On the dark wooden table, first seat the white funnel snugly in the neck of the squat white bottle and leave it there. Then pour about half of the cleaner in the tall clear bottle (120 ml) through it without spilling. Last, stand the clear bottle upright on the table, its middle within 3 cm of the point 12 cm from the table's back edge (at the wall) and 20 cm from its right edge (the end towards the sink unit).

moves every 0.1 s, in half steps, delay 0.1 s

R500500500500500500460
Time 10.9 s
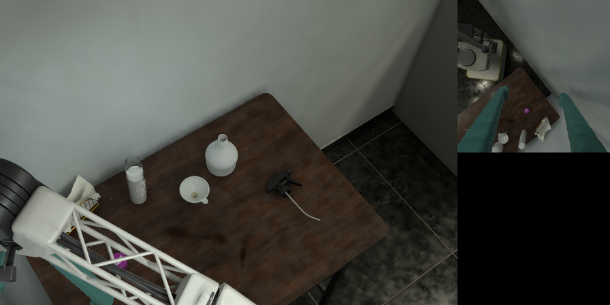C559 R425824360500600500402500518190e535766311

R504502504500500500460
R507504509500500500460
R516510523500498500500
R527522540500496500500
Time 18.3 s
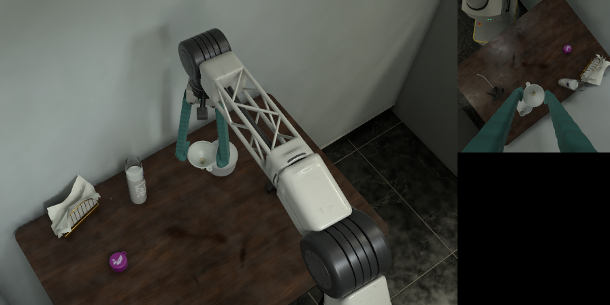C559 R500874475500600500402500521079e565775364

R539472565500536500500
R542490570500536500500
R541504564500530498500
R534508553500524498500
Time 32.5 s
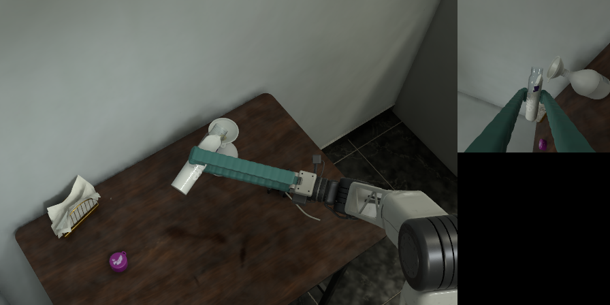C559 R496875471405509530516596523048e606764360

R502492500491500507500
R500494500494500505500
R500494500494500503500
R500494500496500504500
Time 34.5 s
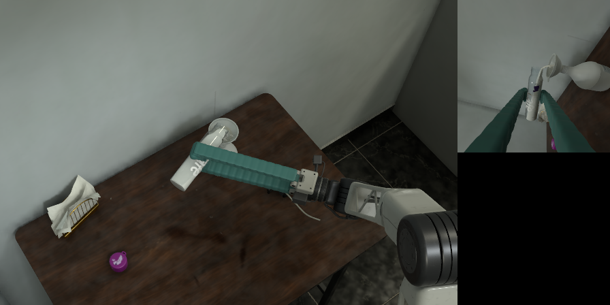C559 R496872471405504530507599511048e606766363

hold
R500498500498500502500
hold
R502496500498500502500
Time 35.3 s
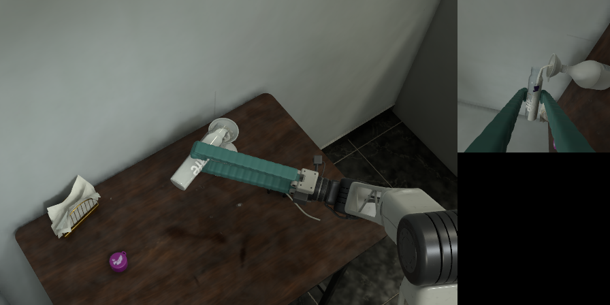C559 R496872471405503530506599509048e606766363

hold
hold
R500498498498500500500
hold
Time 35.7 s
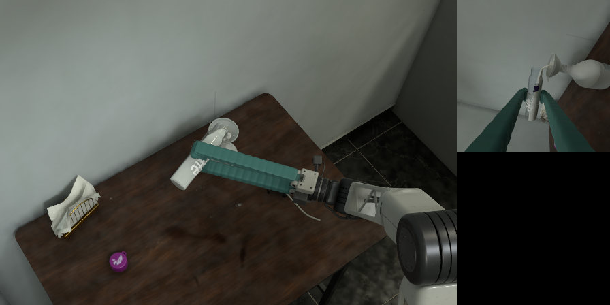C559 R496872471404503530505600508048e606766363

R500496500498500502500
hold
hold
hold
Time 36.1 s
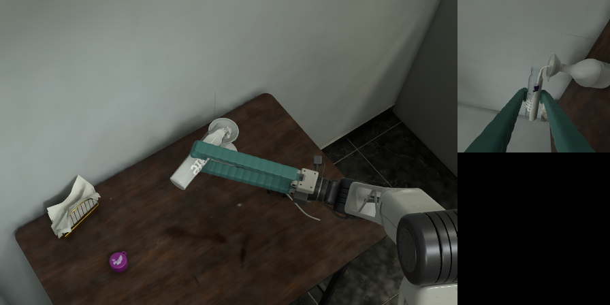C559 R496871471404502529504600506048e606766363

R500498500498500502500
hold
hold
hold
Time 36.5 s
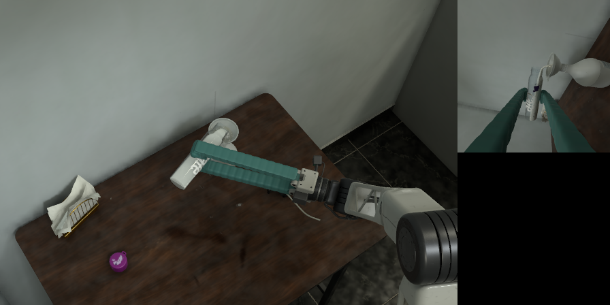C559 R496871471404502529504600505048e606766364

R500496500498500500500
hold
R500500498502500498500
R500508498510500495500
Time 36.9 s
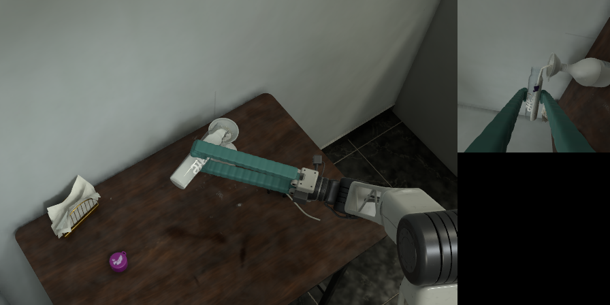C559 R496871471404502529504600505048e606766363

R500512498517500489500
R498518498523500484500
R498518498526500480500
R500514498517500483500
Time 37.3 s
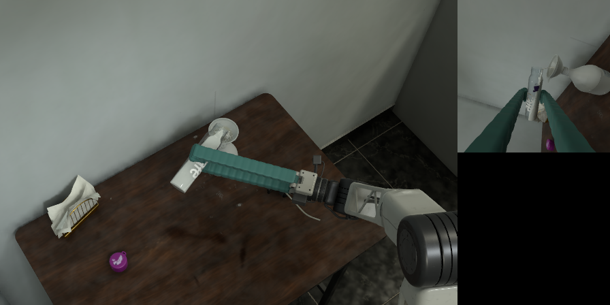C559 R496875471405508530515596522048e606765361

R502506498511500491500
R500502500
hold
R500498500500500500500
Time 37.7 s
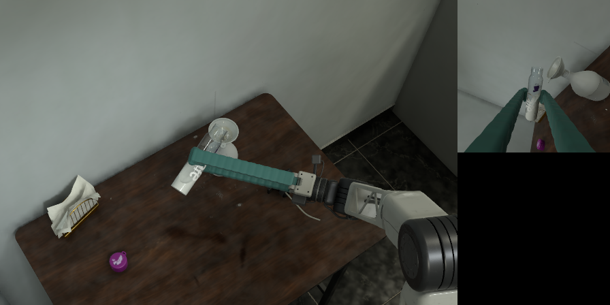C559 R496876471405510531519595527048e606764360

hold
hold
hold
hold
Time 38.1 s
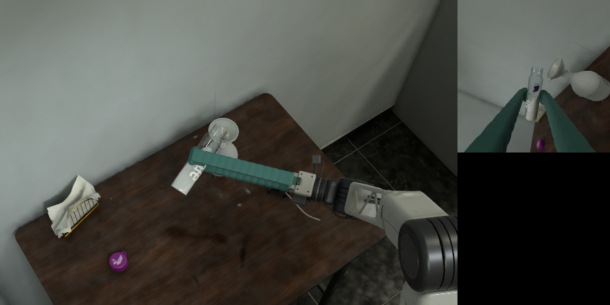C559 R496876471405510531519595527048e606764360

hold
hold
hold
hold
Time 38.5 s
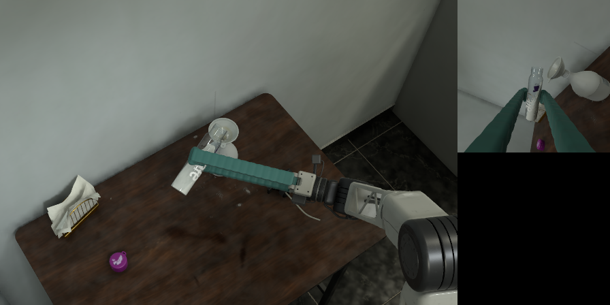C559 R496876471405510531519595527048e606764360

hold
hold
hold
hold
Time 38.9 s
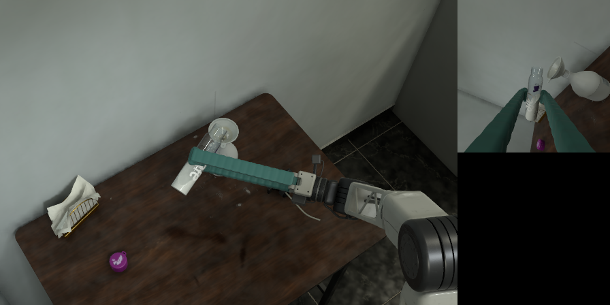C559 R496876471405510531519595527048e606764360

hold
hold
hold
hold
